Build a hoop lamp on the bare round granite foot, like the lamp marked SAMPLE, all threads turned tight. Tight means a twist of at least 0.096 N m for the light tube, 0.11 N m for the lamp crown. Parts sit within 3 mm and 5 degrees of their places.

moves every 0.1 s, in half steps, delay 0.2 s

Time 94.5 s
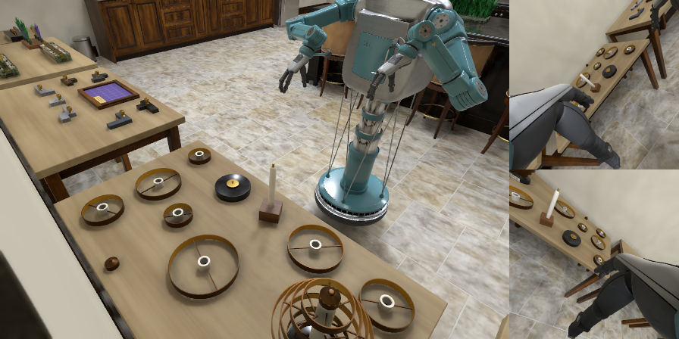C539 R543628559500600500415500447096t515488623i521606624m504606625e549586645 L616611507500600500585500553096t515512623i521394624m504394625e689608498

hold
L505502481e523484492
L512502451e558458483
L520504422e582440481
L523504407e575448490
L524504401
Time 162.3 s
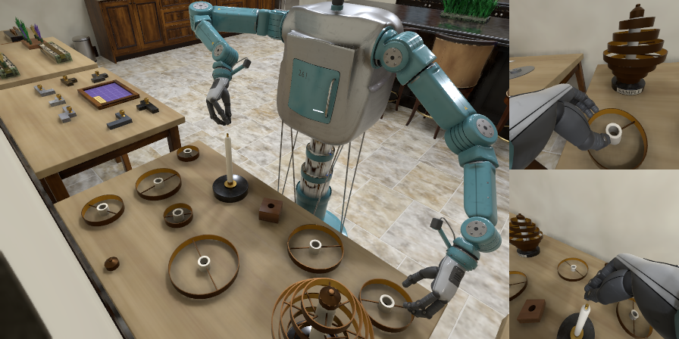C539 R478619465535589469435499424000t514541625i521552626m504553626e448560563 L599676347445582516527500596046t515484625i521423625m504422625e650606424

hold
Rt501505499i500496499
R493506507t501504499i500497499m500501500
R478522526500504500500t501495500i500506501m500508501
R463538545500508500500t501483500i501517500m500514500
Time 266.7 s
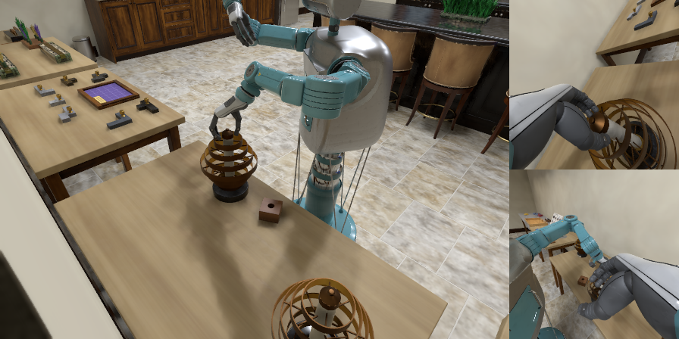C539 R496573536556582484473500404046t515516625i521577626m504577626e494585614 L477631465500600500589500545046t515484625i521423626m504424625e537572413

L500500500500394498500e426480571
L502500500500394498500e437472575
L502500498498396498500e450460577
L500498500498396500500e463458571
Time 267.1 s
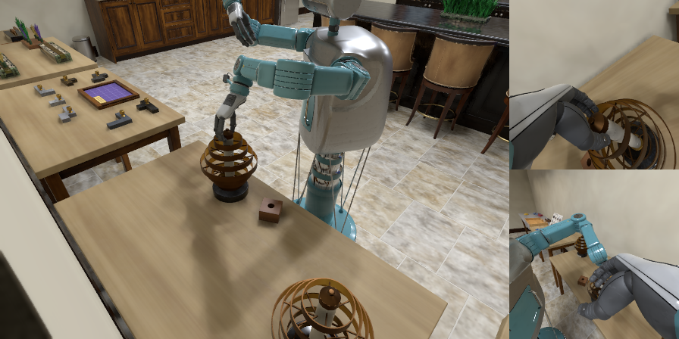C539 R496573536556582484473500404046t515516625i521577626m504577626e494585614 L478632465500600501532499595046t515484625i521423626m504424625e522566428

L502500500500396500500e469472562
L500500500500418500500
L500500500500460500500e491494520
L502500500500490500500
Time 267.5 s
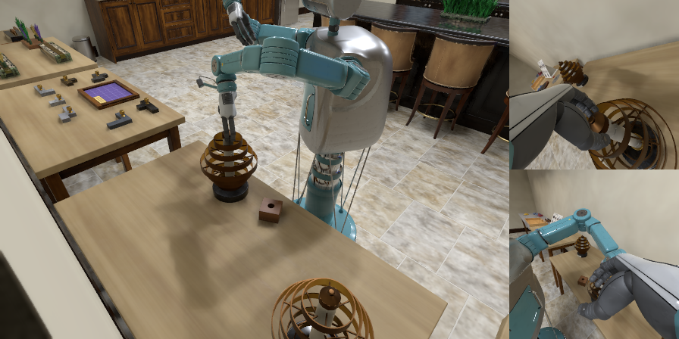C539 R496573536556582484473500404046t515516625i521577626m504577626e494585614 L478631465500600500463500593046t515484625i521423626m504424625e516561440

hold
hold
hold
hold
L498502498
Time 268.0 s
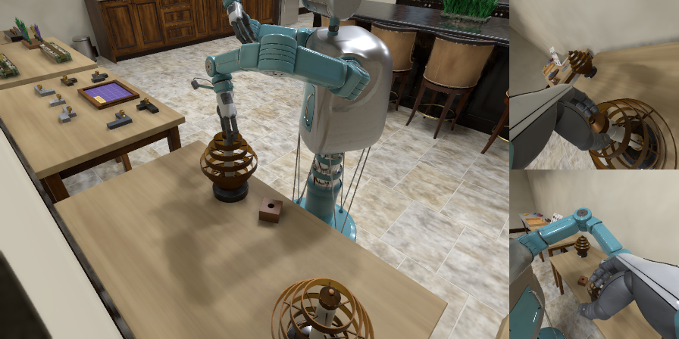C539 R496573536556582484473500404046t515516625i521577626m504577626e494585614 L478631465500600500459500591046t515484625i521423626m504424625e515560441

hold
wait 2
L502498500t500497500i500503500m500503500
L504496501t500495500i500505500m500505500
Lt500495500i500505500m500505500
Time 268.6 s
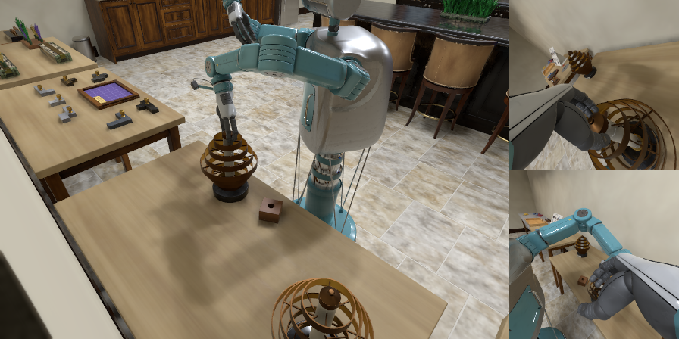C539 R496573536556582484473500404046t515516625i521577626m504577626e494585614 L478632465500600500459500591046t515484625i521423626m504424625e515560441

L500500500500502500500t500495500i500506500m500505500
Lt500501500i500506500m500505500
Lt500501500i500501500m500505500
Lm500505500
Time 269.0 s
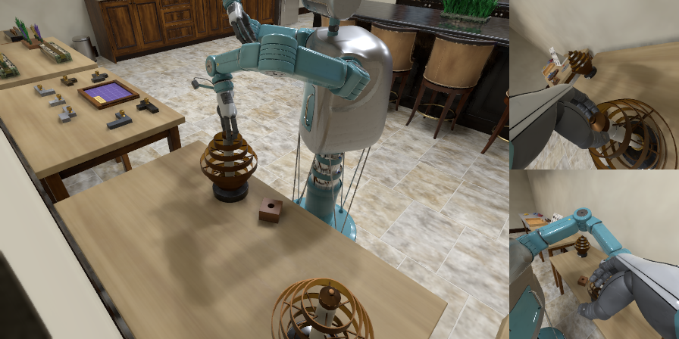C539 R496573536556582484473500404046t515516625i521577626m504577626e494585614 L478631465500600500460500591036t515480625i521429626m504430625e516560441

L500500500500502500500t500491499i500505499m500501500
Lt501480496i500513497m500504498
L500500502500508500500t502476494i499515496m501505497
L500502500500540500500t502477494m501506497
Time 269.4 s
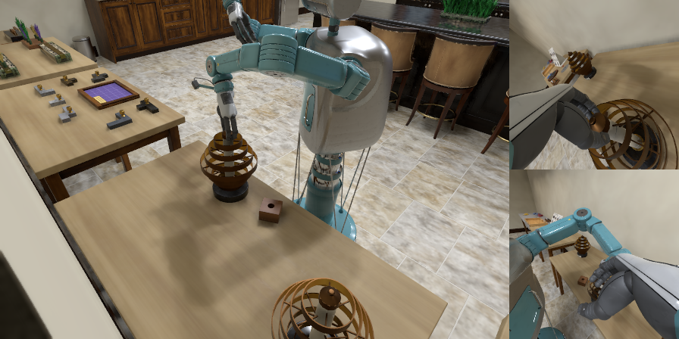C539 R496573536556582484473500404046t515516625i521577626m504577626e494585614 L478631464500600500460500592035t515481625i521430626m504432626e516560441

L498502500500576500500t502476494i499516496m501508498
L498502500500594500500m500508498
L498502500500598500500t502473492i500519494m500509497e541490451
L500502500500600500500t503470491i499520494m500510497
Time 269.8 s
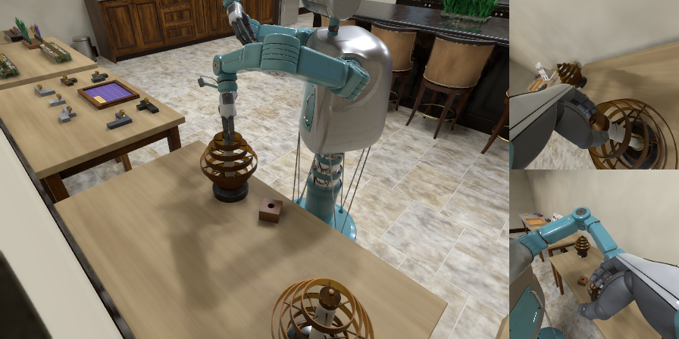C539 R496573536556582484473500404046t515516625i521577626m504577626e494585614 L478631465500600500497500600032t515478624i521431626m504432625e520558436

L500504502500600500500t503469490i499521493m500510496
L500504502502598500500
L500504500502598500500m501510496
L500504502500598500500e575548427
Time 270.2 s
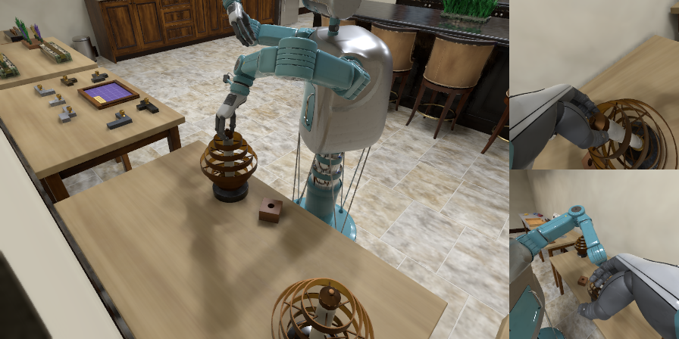C539 R496573536556582484473500404046t515516625i521577626m504577626e494585614 L478631465500600500564500577031t515478624i521431626m503433625e531560423

L500504502500598500500e576562433
L500506502500598498500
L502506500502596498500
L502506500502586500500
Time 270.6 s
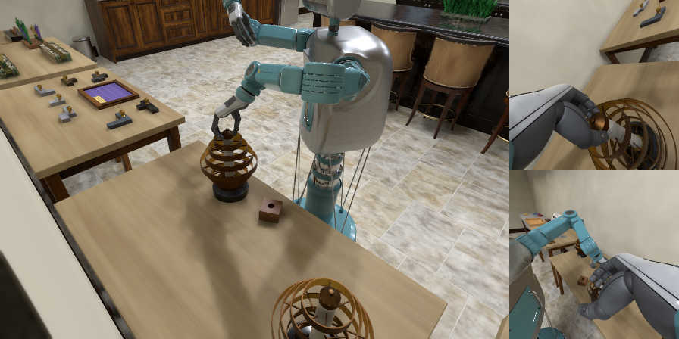C539 R496573535556582484473500404046t515516625i521577626m504577626e494585614 L478631465500600500599500515031t514478624i521431626m504432625e546570409

L500506500502574500500
L500506502502566498500
L502506502502566498500
L502506500502566498500
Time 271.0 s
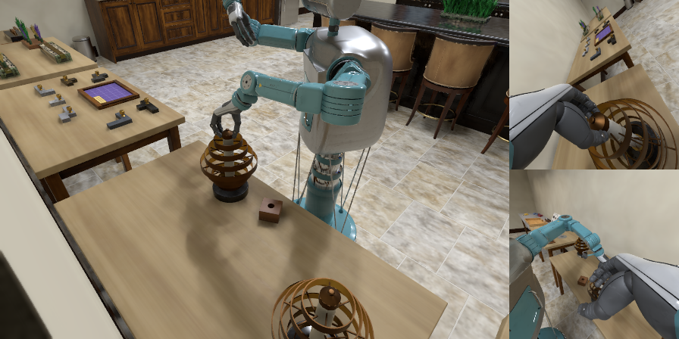C539 R496573536556582484473500404046t515516625i521577626m504577626e494585614 L478631465499600500590500456031t514478624i522431626m504433625e553575405

L502506500502562498500
L500506502502540498500e483496507
hold
hold
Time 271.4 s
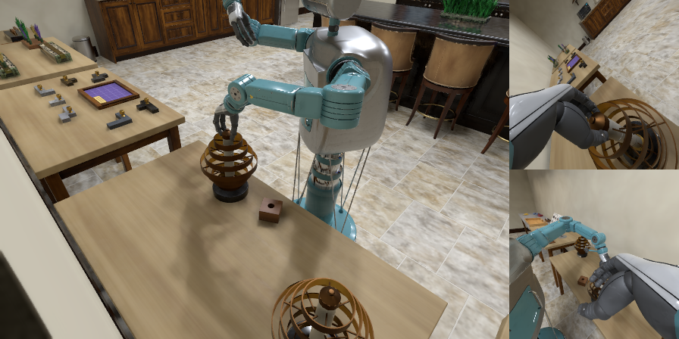C539 R496573536556582484473500404046t515516625i521577626m504577626e494585614 L478632465499600500562501421031t515478624i521431626m504433625e550577406

hold
hold
L502506500500534498500
L502508500500570498500
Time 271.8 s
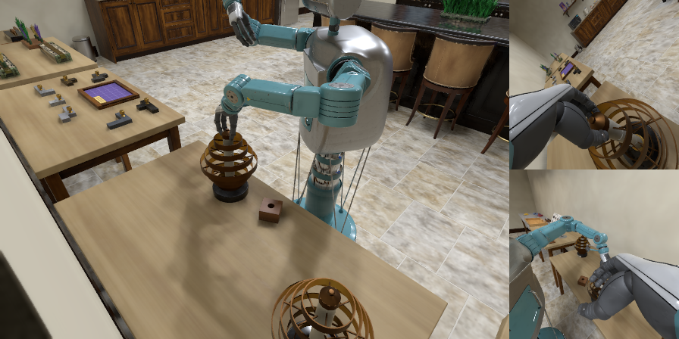C539 R496573536556582484473500404046t515516625i521577626m504577626e494585614 L478631465499600500559501419031t515478624i521431626m504433625e550576406

L502508500499584496500
L504506499499586496500
L504506501500588498500e431500537
L504508499502588498500
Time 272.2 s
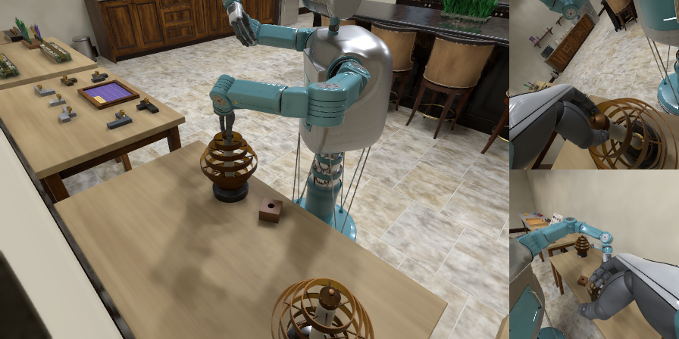C539 R496573536556582484473500404046t515516625i521577626m504577626e494585614 L478632465499600499509499400031t516478624i521431626m504433625e540578410

L504506499499586496500
L504506499499584496500
L504508499499568496500e450502543
L504508497499552496500e463500534
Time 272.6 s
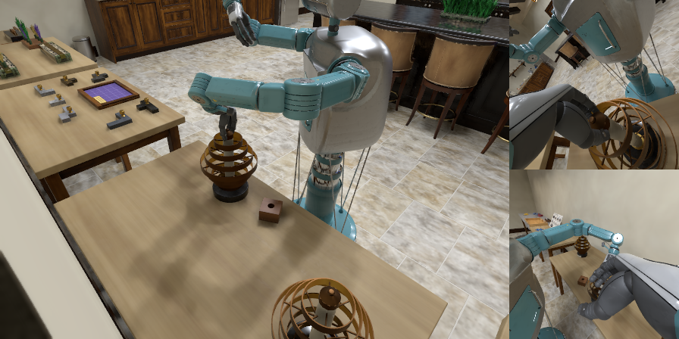C539 R496573536556582484473500404046t515516625i521577626m504577626e494585614 L478632465499600500456499410031t518478624i521431626m504434625e530578417

L504506497498544498500t497469490i499522493m501507498e470498529
L504506497500542498500
L504506497500542498500
L502506498499542496500t495470490m501508497
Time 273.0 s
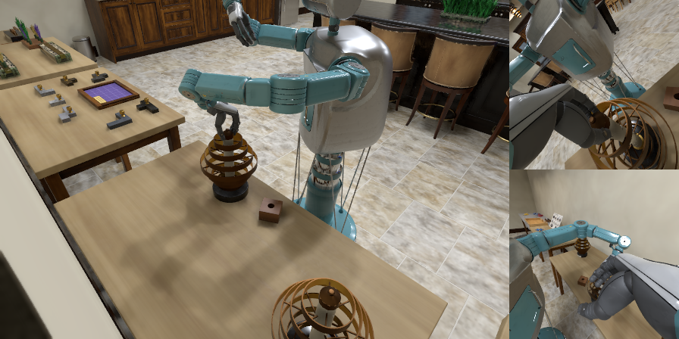C539 R496573536556582484473500404046t515516625i521577626m504577626e494585614 L478632465499600500426499433030t521478624i521431626m504434625e522578424

L502506498497542496500
L502508498500540498500t493470490
L502506498500542498500e481498523
L502506498500540498500
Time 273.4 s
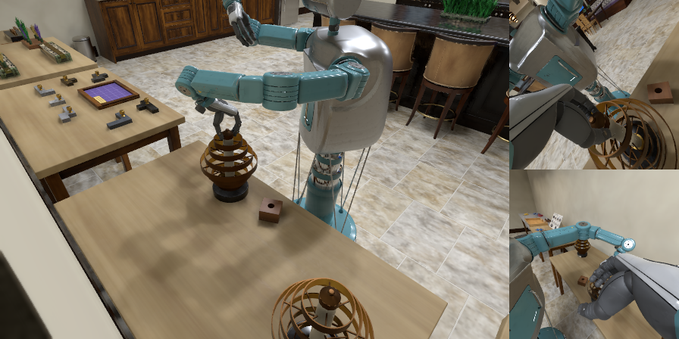C539 R496573536556582484473500404046t515516625i521577626m504577626e494585614 L478632465499600500410499457030t521477624i520431625m503434625e518578429

L502506498498526498500
Lt491470490
hold
hold
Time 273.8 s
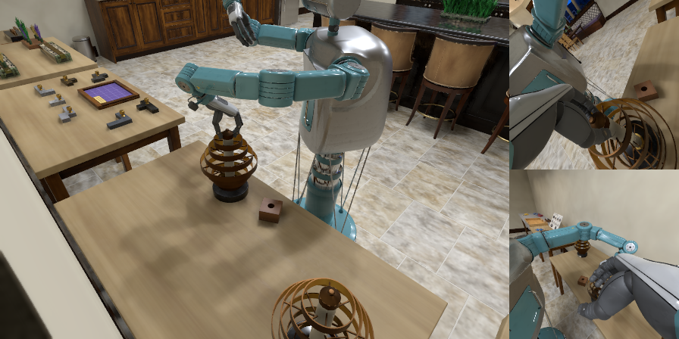C539 R496573536556582484473500404046t515516625i521577626m504577626e494585614 L478632465499600500403499478030t521477624i520431625m503434625e515577432

Lt493478494i500517495m501506498
Lt497492499i500506499m501502500
L502506498500500498500t500501500i500499500m500499500
Lt500501500m500499500
L500506500t500501500i500498500m500499500
L500502502500492498500t500502500i500497500m500499500
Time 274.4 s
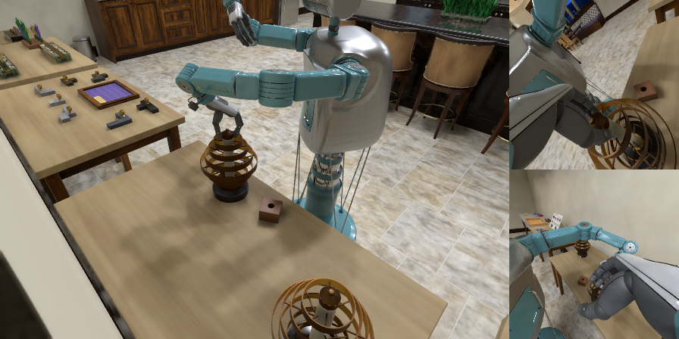C539 R496573536556582484473500404046t515516625i521577626m504577626e494585614 L478632465499600500403499477034t520479625i520430626m503432625e515577432

L500500502500458498500t499505500i500494500m500494500e512500484
L500500500500422500500t497510500i500490500m501486500
L500500500500404500500t496511500i501489500m501486500e548502446
L500494502502408500500t496507500
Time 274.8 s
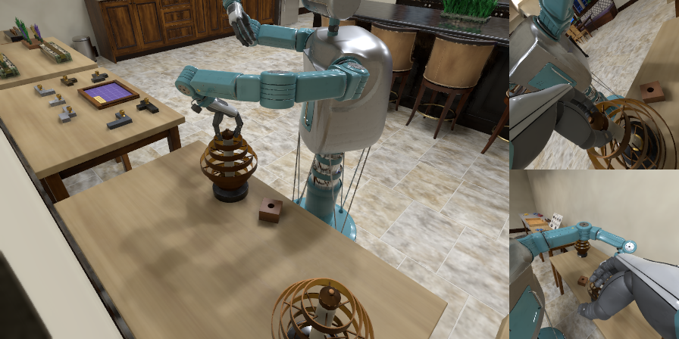C539 R496573536556581484473500404046t515516625i521577626m504577626e494585614 L478633465500600499413499451046t520485625i520424626m503425625e518578429

L500470502502442500500t497502500
L502444502502476500500e520472487
L511430504500482500500
L523430506500472500500
